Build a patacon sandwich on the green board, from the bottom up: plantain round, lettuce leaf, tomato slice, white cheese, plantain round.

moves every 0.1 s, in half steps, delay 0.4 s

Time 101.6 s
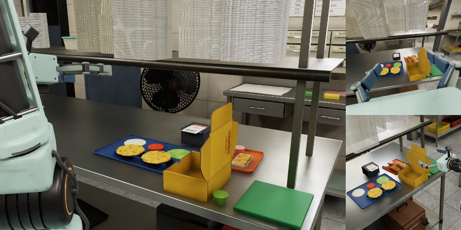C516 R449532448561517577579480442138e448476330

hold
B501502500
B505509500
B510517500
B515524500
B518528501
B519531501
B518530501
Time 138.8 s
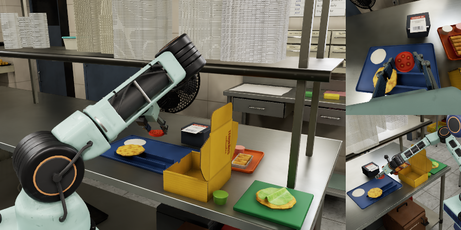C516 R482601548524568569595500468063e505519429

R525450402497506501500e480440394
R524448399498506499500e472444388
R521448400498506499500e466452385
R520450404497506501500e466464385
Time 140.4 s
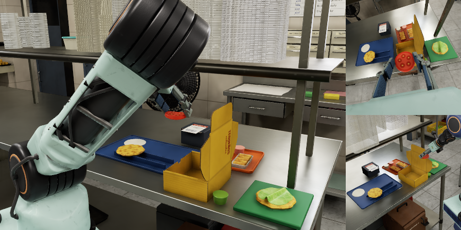C516 R503558462534571561587500451062e498506334

R597552483502518496500
R591564502502516496500
R585572515503514499500
R579576523503512499500
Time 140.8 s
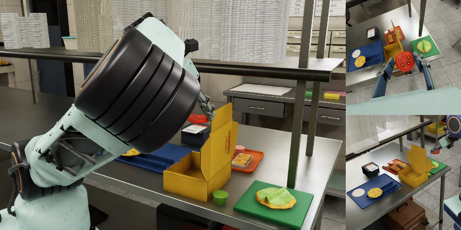C516 R518557446541571557581500441062e494518319

R578578527502512496500
R574578530502510496500e558526547
R573582533501508498500e565542547
R570580534501508498500e562548548
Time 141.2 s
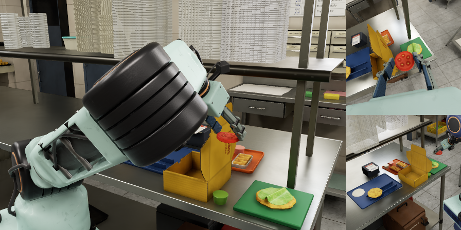C516 R538570445548570553574500432062e497520320

R569582536501508498500e561554550
R567580536501508498500e556558548
R564576534500506500500e549560549
R551562528500504500500
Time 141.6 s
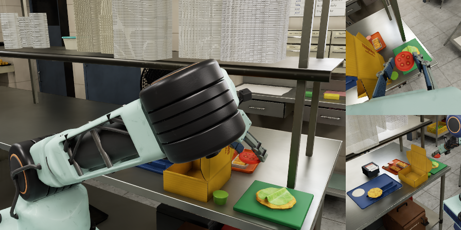C516 R554588451552569550569500427062e509525330

R534542521501504498500
R517522512
hold
hold
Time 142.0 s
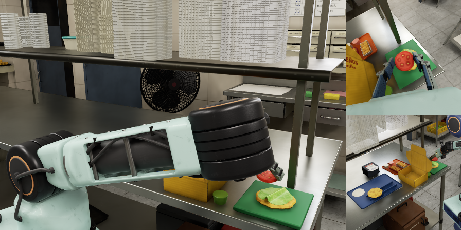C516 R569605458555569547565500424062e521537340

hold
R505518504
R510536507
R508540506e510532507
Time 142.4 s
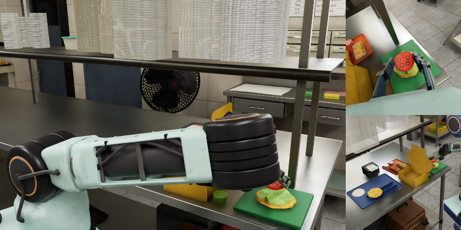C516 R573611461556569546564499423062e524542344

R506532502e507532499
R502528501
R499528502
R499518502
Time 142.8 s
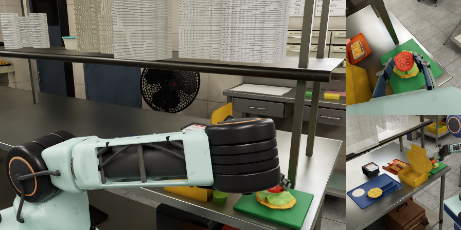C516 R574615461556569546564499423062e525544345

R500508500
R501500498
R501498498500500500517
hold
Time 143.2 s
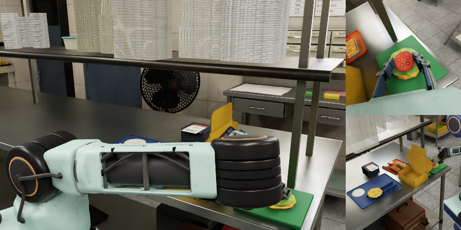C516 R575621462557568546564499423062e527550346

R500498500
hold
hold
hold
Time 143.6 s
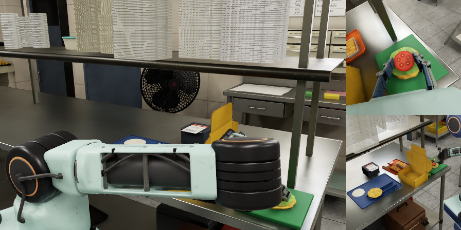C516 R575622462557568546564499423067e527550346

R494470498
R488440493e487456490
R474420480501500503503e475446472
R459418469504500506504e464442458
R447420462505500504500e456440451
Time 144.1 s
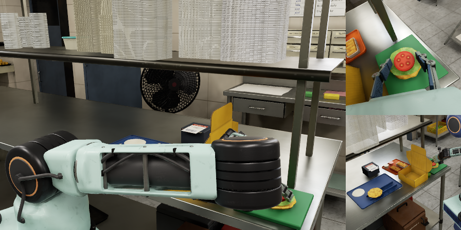C516 R575622462557568546564499423080e527550346

R442420458505500504500e448442445
R440420457504500506500e442446442
R438418458504500506505e437450445
R434418461504500506500e433454447
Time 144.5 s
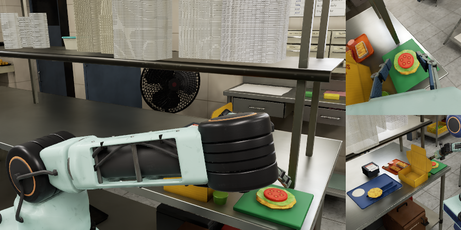C516 R570606458555569547563502423084e522539340

R433420464504498506503e434464450
R432422471503492503500e438476452
R430422474501486503503e441486455
R425424483499484502500e454496465
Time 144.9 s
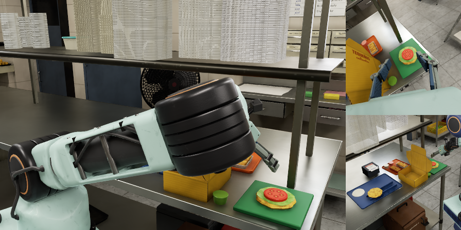C516 R557589449553569549563506423088e509527328

R419428496499482502503
R410438516499480502500
R411454534497480501503
R412468554498480499500
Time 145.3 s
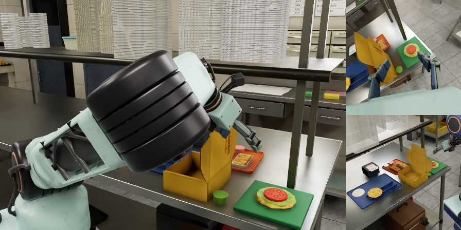C516 R543574443550569552566509425093e495521318

R413482567499480497500
R417494576499480497500
R424502581499480497504
R431512586501482498500
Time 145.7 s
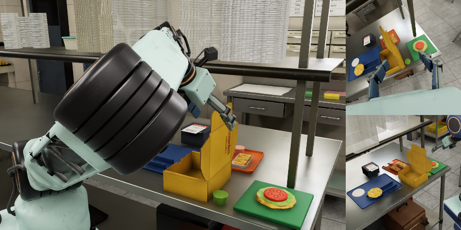C516 R523559444541570558576509435101e492519317

R436520588501484498500
R441528592501484498500
R449532593502484496504e491440603
R453536593502486496500
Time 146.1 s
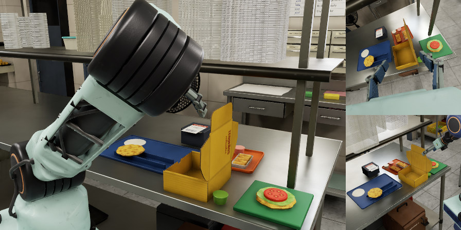C516 R505557460535570562584506447105e496509330

R457540590502488496500
R462544593502488496500
R464548593502490496503
R466548594503490499500e487490616
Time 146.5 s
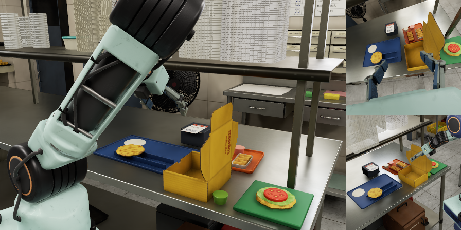C516 R493563480529570566590504456109e497495352

R466546594503490499500e516518616
R469548593501490498500e532538614
R467550592502492496500e534550613
R466548590501492498500e530558608
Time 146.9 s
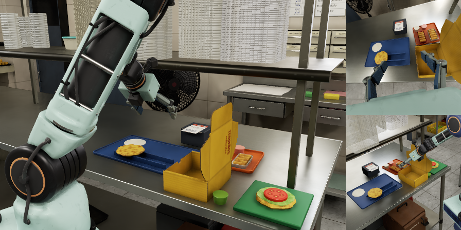C516 R485572500526569568593501463112e489485377

R464550593501492498503e523564608
R467552592503494499500e513566601
R464552593502496501500e504568597
R464552593502496501500e497570594
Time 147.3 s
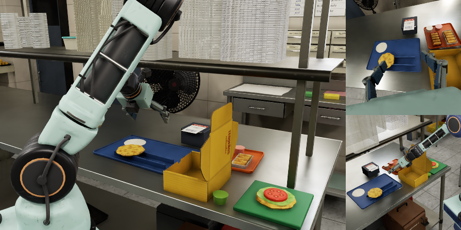C516 R478582520523568570595499470112e494492402

R465552592502496501500e488570588
R467552592502494501500e481572581
R466552594e473574578
R467552592502496501500e468574575
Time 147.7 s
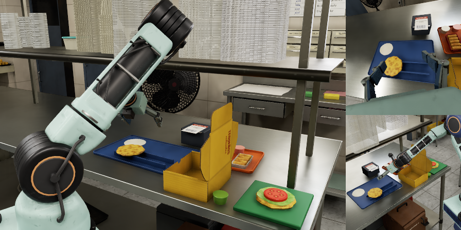C516 R470592540520568571597499474115e497505424

R465552592503496499500e461574570
R467550586503496499500e456572562
R470546581502496501500e455570555
R477538564e460558542
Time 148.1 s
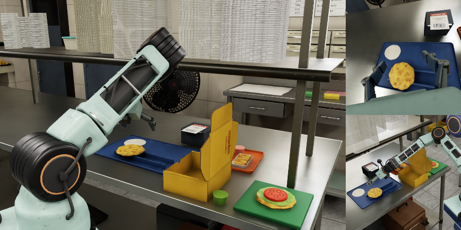C516 R462603560517567572597500477115e492520442

R486526542501498498500e471540527
R495514522
hold
R502502501502500501500
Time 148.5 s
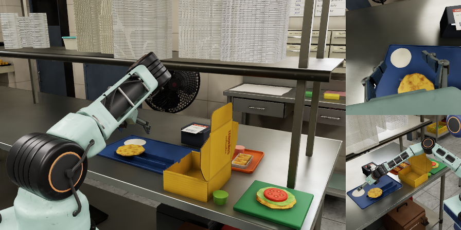C516 R455613579515567572598500480115e483535456

hold
hold
R501508503500500500485
R499512506500500500463
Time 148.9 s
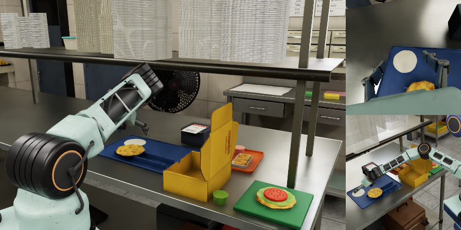C516 R453616585515567573598499481115e478540460

R498518510
R500518511500500500460
R502520512500500500460
R502518512500500500460
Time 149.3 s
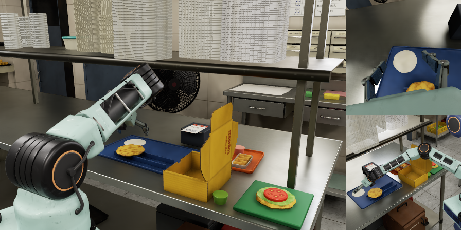C516 R453617585515567573598500481115e479541460

R501518509500500500472
R499516508
R501520507
R501526507
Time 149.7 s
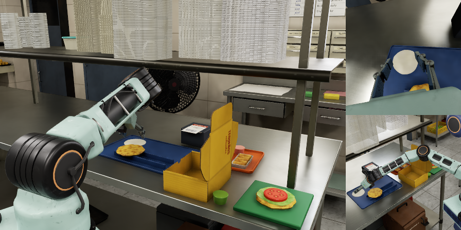C516 R453621587514567573598500481068e477544461

R502520505
R499510502
hold
hold
